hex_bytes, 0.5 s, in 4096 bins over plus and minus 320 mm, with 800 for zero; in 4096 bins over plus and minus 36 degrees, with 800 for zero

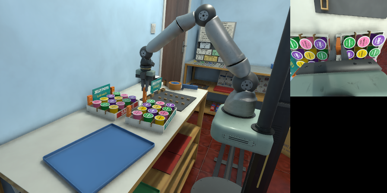R 13 367 1102, 0 100 0, 92 0 -40, 14. Base. Camera 1262, 1 35 94, 100 -4 0

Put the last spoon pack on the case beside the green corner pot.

7FE80181A800800800FFF800800800
